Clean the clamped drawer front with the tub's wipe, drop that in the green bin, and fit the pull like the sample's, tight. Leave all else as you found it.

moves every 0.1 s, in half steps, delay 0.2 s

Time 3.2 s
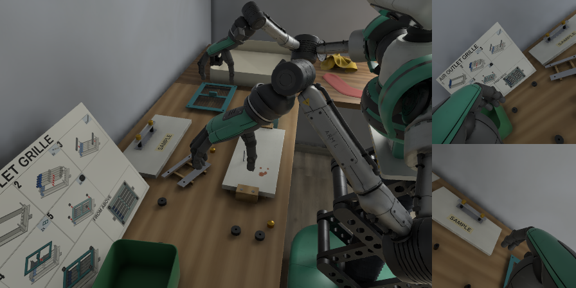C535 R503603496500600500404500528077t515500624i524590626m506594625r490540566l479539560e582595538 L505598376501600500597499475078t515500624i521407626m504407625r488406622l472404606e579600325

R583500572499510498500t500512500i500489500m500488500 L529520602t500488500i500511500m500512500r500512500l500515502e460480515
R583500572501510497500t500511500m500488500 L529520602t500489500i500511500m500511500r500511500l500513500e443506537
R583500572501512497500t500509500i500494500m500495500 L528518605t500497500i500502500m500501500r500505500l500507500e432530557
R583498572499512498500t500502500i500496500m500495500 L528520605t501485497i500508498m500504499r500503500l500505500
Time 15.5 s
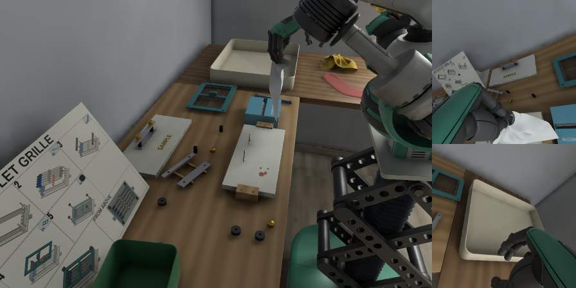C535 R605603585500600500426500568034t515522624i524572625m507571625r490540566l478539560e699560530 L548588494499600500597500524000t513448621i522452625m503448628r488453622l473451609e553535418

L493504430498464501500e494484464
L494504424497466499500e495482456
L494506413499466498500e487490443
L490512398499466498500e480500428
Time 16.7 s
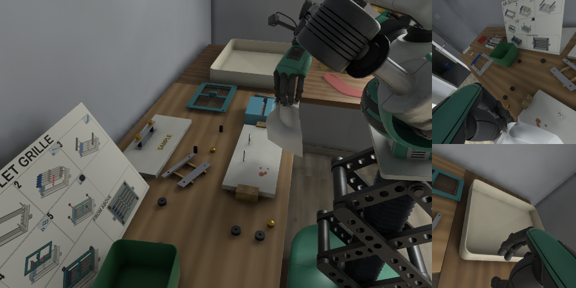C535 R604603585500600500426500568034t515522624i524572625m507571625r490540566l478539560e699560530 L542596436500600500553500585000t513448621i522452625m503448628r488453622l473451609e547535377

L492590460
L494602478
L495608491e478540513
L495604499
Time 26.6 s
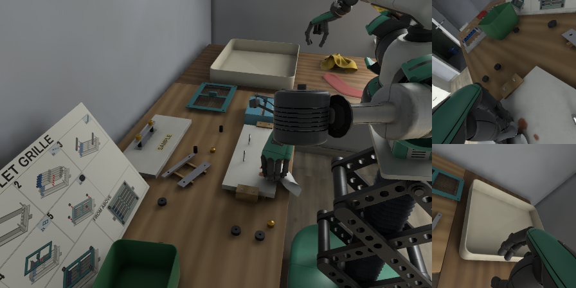C535 R605603585500600500426500568034t515522624i524572625m507571625r490540566l478539560e699560530 L538649424500600500543500590000t512448621i522454624m503448628r488453622l473451609e537569371

L512508567e495576550
L505508539
L501508513
hold
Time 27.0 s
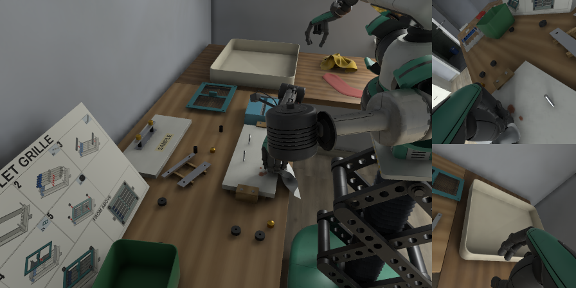C535 R604603585500600500426500568034t515522624i524572625m507571625r490540566l478539560e699560530 L539649434500600499543501590000t512448621i522454624m503448628r488453622l473451609e536581377

hold
hold
hold
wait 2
L504508519502500499500
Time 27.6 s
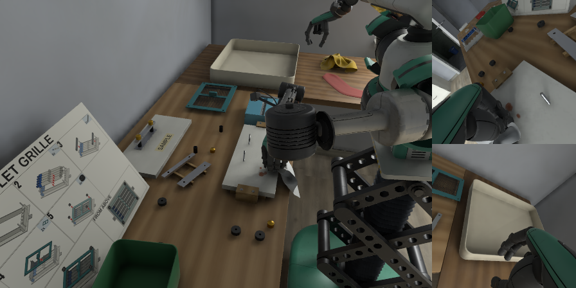C535 R605603585500600500426500568034t515522624i524572625m507571625r490540566l478539560e699560530 L539649435500600499543500590000t512448621i522454624m503448628r488453622l473451609e535582379

L503508521
hold
hold
hold
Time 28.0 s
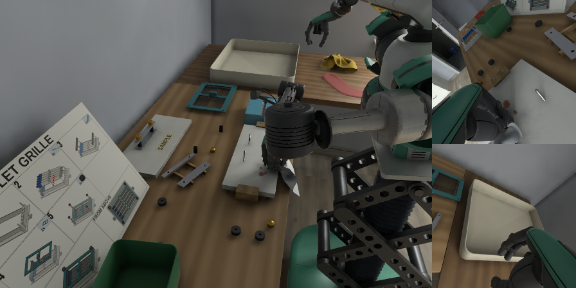C535 R605603585500600500426500568034t515522624i524572625m507571625r490540566l478539560e699560530 L540649437501600500543500590000t512448621i522454624m503448628r488453622l473451609e535582381

hold
hold
hold
hold
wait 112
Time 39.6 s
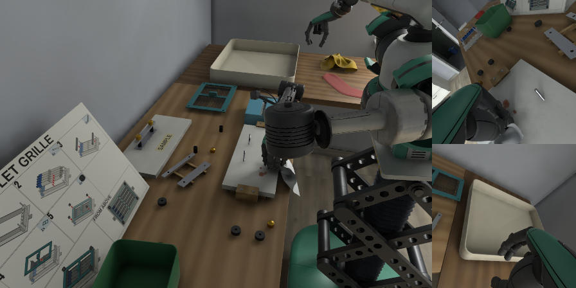C535 R605603585500600500426500568034t515522624i524572625m507571625r490540566l478539560e699560530 L540649437501600500543500590000t512448621i522454624m503448628r488453622l473451609e535582381

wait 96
L499508487500514500500e500480488
L498508473500530500500e499460475
L497508464500536500500e501450467
L496508463502536499500e505454462
L494510464501536497500e509464457
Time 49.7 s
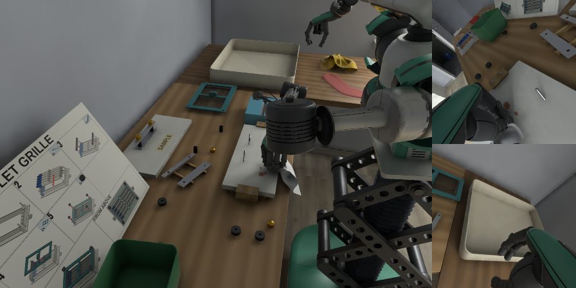C535 R605603585500600500426500568034t515522624i524572625m507571625r490540566l478539560e699560530 L539649435500600500552500586000t512448621i522454624m503448627r488453622l473451609e535578379

L496510463499536498500e512476453
L497510464500534500500
L499510475500530500500
L504510511500520500500
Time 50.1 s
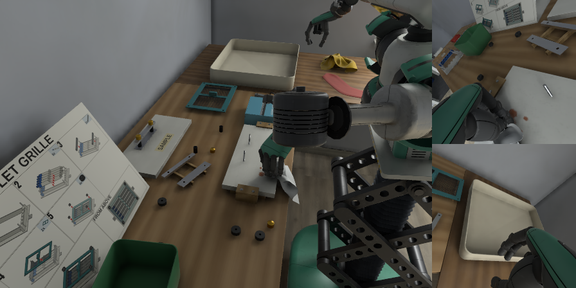C535 R605603585500600500426500568034t515522624i524572625m507571625r490540566l478539560e699560530 L538649428501600500572499569000t512448621i522454624m503448627r488453622l473451609e537570370

L513508553
L524508602e477520609
L526508617e483520622
L505508532e495506531
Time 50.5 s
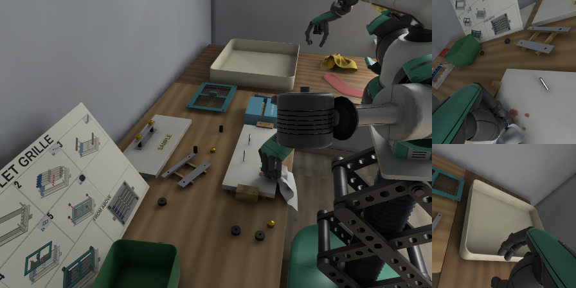C535 R605603584500600500426499567034t515522624i524572625m507571625r490540566l478539560e699560530 L539649430500600500581500558000t512448621i521455624m503448627r488453622l473451609e537569371

L475508419e512486411
L456510354e531476346
L459510362
L489510467
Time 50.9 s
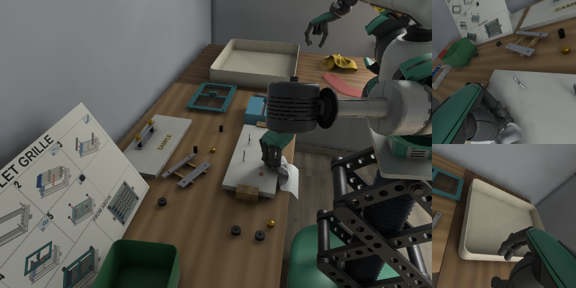C535 R605604586500600500426500568034t515522624i524572625m507571625r490540566l478539560e699560530 L540649437500600499581500558000t512448621i521455624m503448627r488453622l473452609e535569377

L519508582499500498500e471516592
L535508647e461524659
L534508641e477528644
L508508533e497508537
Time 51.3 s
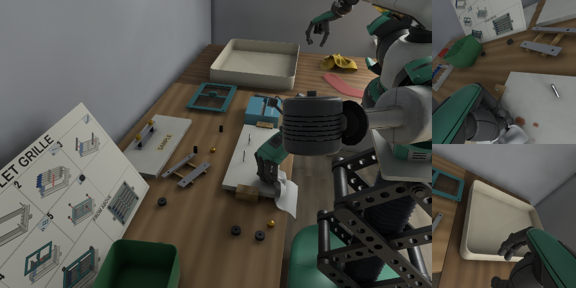C535 R605603584500600501426499568034t515522624i524572625m507571625r490540566l478539560e699560530 L536649428500600500581500558000t512448621i521455624m503448627r488453622l473452609e537568368

L475508417e512488411
L456508354e530478344
L460510363e543484358
L489510469
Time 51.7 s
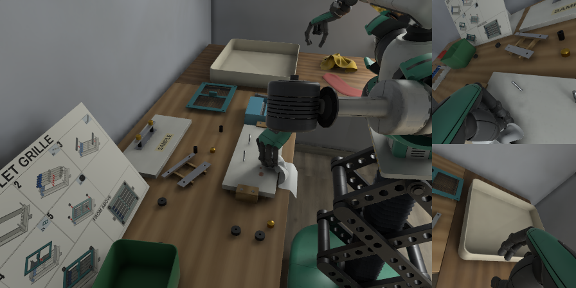C535 R605604585500600500426500568034t515522624i524572625m507571625r490540566l478539560e699560530 L537649437500600499581500558000t512448621i521455624m503448627r488453622l473452609e535569377

L519508582
L535508647e462526654
L534508638e477522644
L508508533e496506535
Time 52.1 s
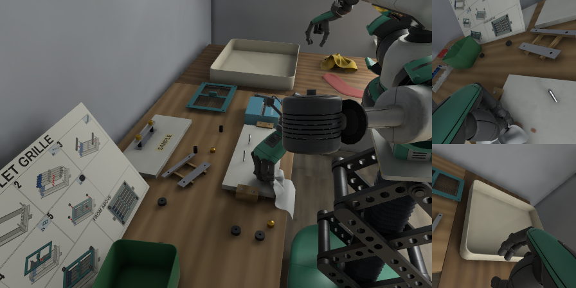C535 R605603584500600501426499568034t515522624i524572625m507571625r490540566l478539560e699560530 L534649429500600500581500558000t512448621i521455624m503448627r488453622l473452609e537568368

L475508417e511490414
R500494493500500500500 L456508354e530480349
R499496494 L460510363e542484356
L488510468e511498468
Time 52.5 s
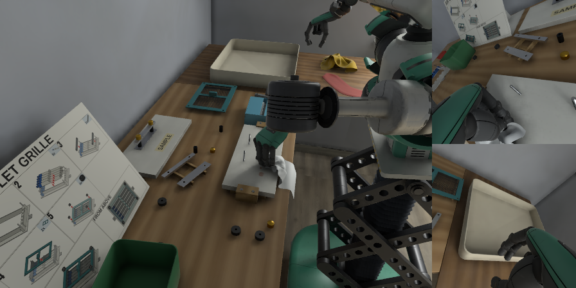C535 R605604585500600500426500568034t515522624i524572625m507571625r490540566l478539560e699560530 L535649438500600499581500558000t512448621i521455624m503448627r488453622l473452609e536569377

L519508582e473516591
L535508647e462526654
L534508638e478526642
L508508533e495508531
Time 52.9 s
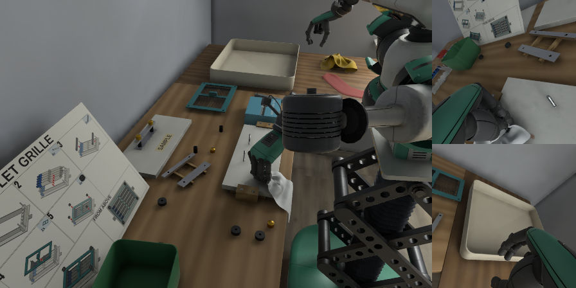C535 R605603584500600500426500568034t515522624i524572625m507571625r490540566l478539560e699560530 L532649429500600500581500558000t512448621i521455624m503448627r488453622l473452609e537567368

L475508417e512492416
L456508354e530480351
L460510363e541484359
L489510469e509500469
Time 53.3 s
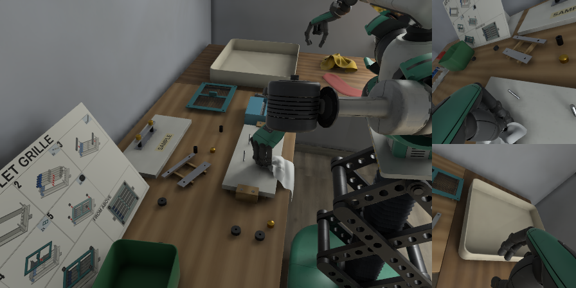C535 R605604585500600500426500568034t515522624i524572625m507571625r490540566l478539560e699560530 L533649438500600499581500558000t512448621i521455624m503448627r488453622l473452609e536569377

L520508584e473514586
L535508647e463524651
L534508638e479524639
L508508533e495508531
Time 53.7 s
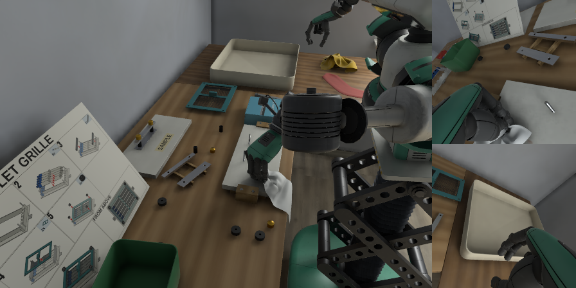C535 R605603584500600500426500568034t515522624i524572625m507571625r490540566l478539560e699560530 L530649430500600500581500558000t512448621i521455624m503448627r488453622l473452609e537567368

L475508417e511490414
L456508354
L456510354
L475510408
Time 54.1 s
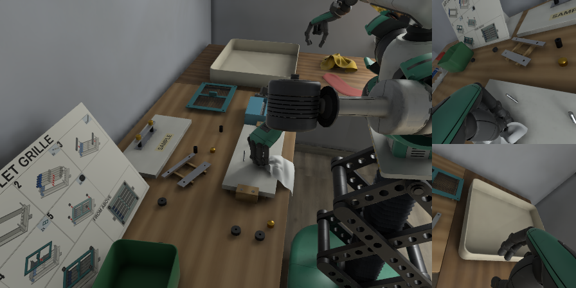C535 R605604585500600500426500568034t515522624i524572625m507571625r490540566l478539560e699560530 L531649439500600499581500558000t512448621i521455624m503448627r488453622l473452609e536569377

L493510465
hold
hold
hold
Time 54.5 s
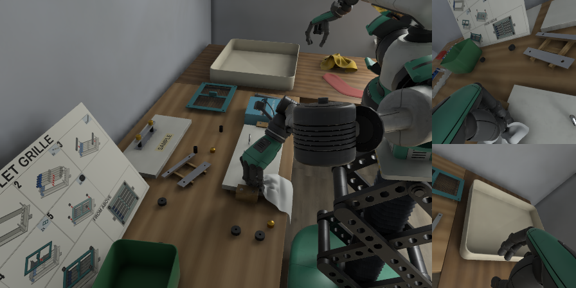C535 R605603584500600500426500568034t515522624i524572625m507571625r490540566l478539560e699560530 L525649419500600500581499558000t512448621i521455624m503448627r488453622l473452609e542567356

hold
L518510557
L537510616
L549510650e459526658
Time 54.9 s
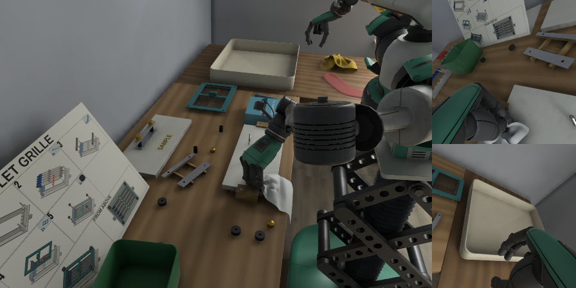C535 R605603585500600500426500568034t515522624i524572625m507571625r490540566l478539560e699560530 L525649419500600500581500558000t512448621i521455624m503448627r488453622l473452609e542567356

L544508635e479522639
L517508532e495508531
L485510418e511492414
L469510351e530482349
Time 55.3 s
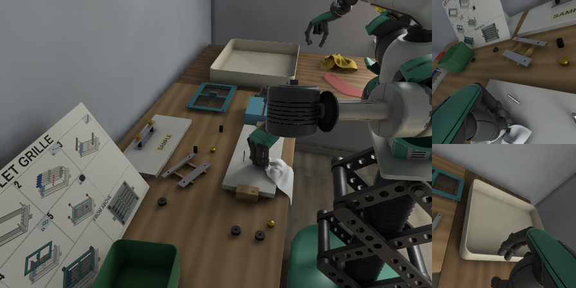C535 R604603585500600500426500568034t515522624i524572625m507571625r490540566l478539560e699560530 L533649445500600499581500558000t512448621i521455624m503448627r488453622l473452609e535571383

L471510359e542484356
L499510463e510500466
L529510578e473516586
L545510644e463526651
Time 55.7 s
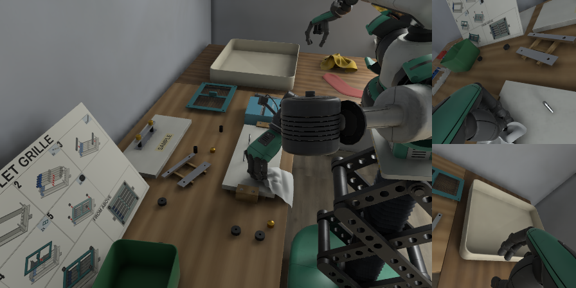C535 R605603584500600500426500568034t515522624i524572625m507571625r490540566l478539560e699560530 L528649424500600500581500558000t512448621i521455624m503448627r488453622l473452609e540568361

L545508636e478526642
L519508531e495510534
L486510415e511490414
L466510350e531482346
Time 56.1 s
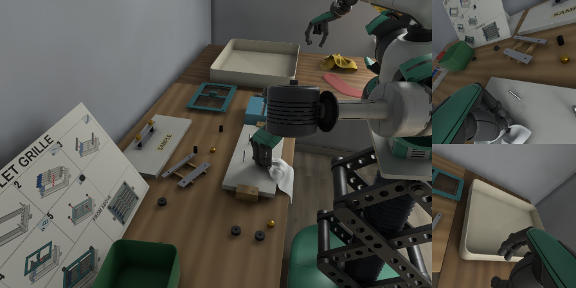C535 R605603585500600500426500568034t515522624i524572625m507571625r490540566l478539560e699560530 L535649445500600499581500558000t512448621i521455624m503448627r488453622l473452609e535571383

L469510360e543486355
L500510465e510500466
L530510580e471516588
L545510644e461526652
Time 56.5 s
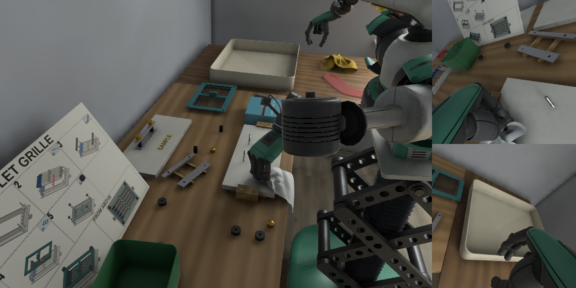C535 R605603584500600500426500568034t515522624i524572625m507571625r490540566l478539560e699560530 L530649423500600500581500558000t512448621i521455624m503448627r488453622l473452609e540568360

L544508635e478524646
L518510529
L486510415
L467510349e532484348
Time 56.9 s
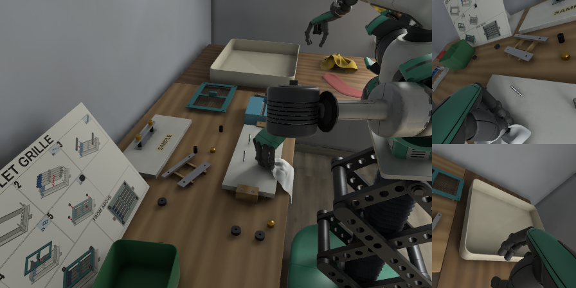C535 R604603585500600500426500568034t515522624i524572625m507571625r490540566l478539560e699560530 L537649444500600499581500558000t512448621i521455624m503448627r488453622l473452609e535571383

L471510359e544482352
L500510465e511498463
L530510580e470516590
L545510644e461528659
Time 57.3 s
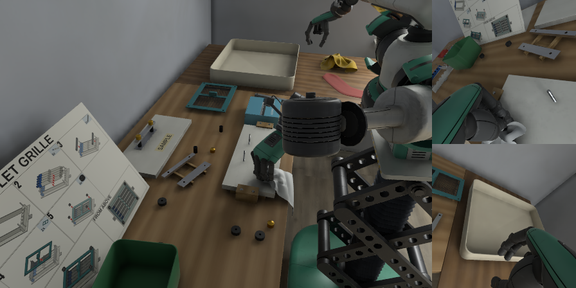C535 R605603584500600500426500567034t515522624i524572625m507571625r490540566l478539560e699560530 L533649422500600500581499558000t512448621i521455624m503448627r488453622l473452609e540568360

L545508636e476530643
L517508532e496510535
L483510414e512488411
L466510350e532480343
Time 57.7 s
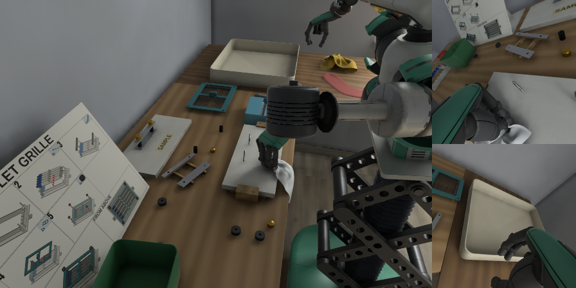C535 R605603585500600500426500568034t515522624i524572625m507571625r490540566l478539560e699560530 L539649444500600499581500558000t512448621i521455624m503448627r488453622l473452609e535572383

L472510360e544484352
L500510465e511500468
L529510578e470518590
L545510644e459528658
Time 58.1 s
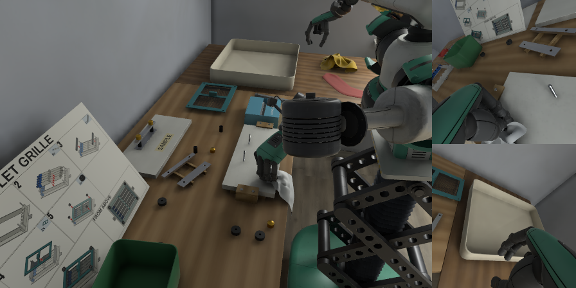C535 R605603584500600500426500568034t515522624i524572625m507571625r490540566l478539560e699560530 L535649422500600500581499558000t512448621i521455624m503448627r488453622l473452609e540568360

L544510635e478528649
L518510529
L487510417
L473510369
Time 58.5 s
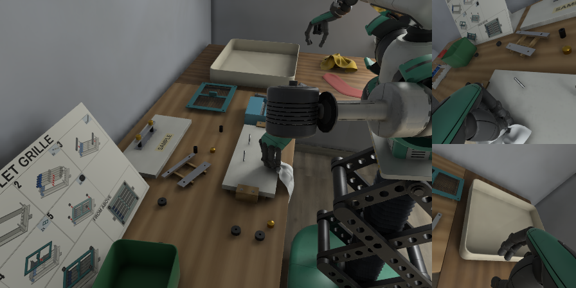C535 R605603585500600500426500568034t515522624i524572625m507571625r490540566l478539560e699560530 L541649443500600499581500558000t512448621i521455624m503448627r488453622l473452609e535572384

L479510391e530482386
L499510487
L519510582
L529510630e471526639
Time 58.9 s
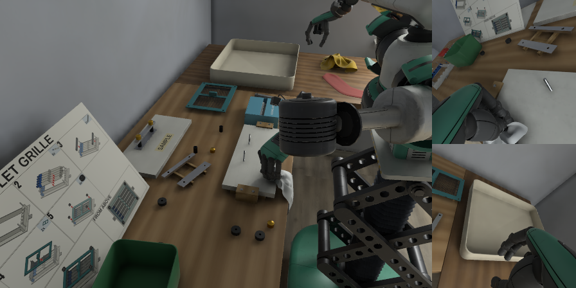C535 R605603584500600500426500568034t515522624i524572625m507571625r490540566l478539560e699560530 L538649424500600501581499558000t512448621i521455624m503448627r488453622l473452609e539569364

L530508627e486524635
L527508607e497514616
L523508584e507494596
L516508561e508490568
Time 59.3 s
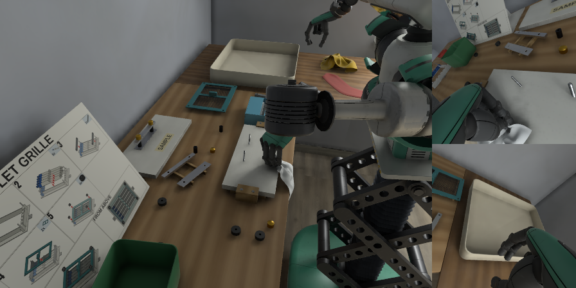C535 R605603585500600500426500568034t515522624i524572625m507571625r490540566l478539560e699560530 L542649445500600499581500558000t512448621i521455624m502448627r488453622l473452609e535573386

L509508539e507498543
L505508520
hold
hold
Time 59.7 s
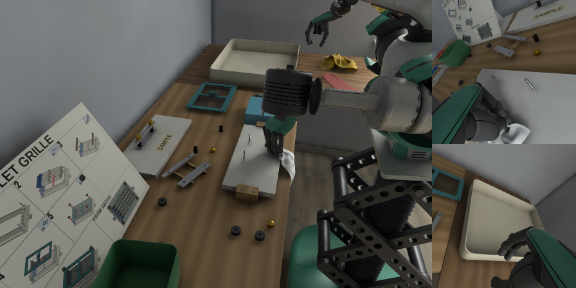C535 R605603585500600500426500568034t515522624i524572625m507571625r490540566l478539560e699560530 L545649458500600499581500558000t512448621i521455624m502448627r488453622l473452609e536571401

hold
hold
L500490500
L498472497
